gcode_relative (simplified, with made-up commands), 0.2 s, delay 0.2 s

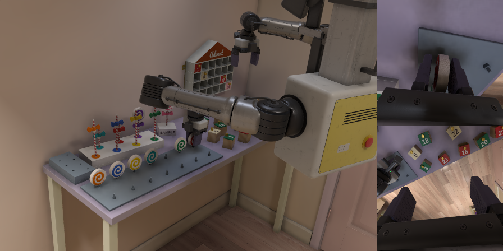R 544 -59 349, 0 0 -100, 0 -100 0, 94. L 504 191 40, 0 0 -100, -96 -28 0, 29. Base. Camera -728 986 764, 78 -48 -41, -50 -86 7

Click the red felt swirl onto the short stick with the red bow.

T2 G91 G1 X-0.1 Y0.0 Z-0.5 A0.0 B0.0 C0.0 S9.3
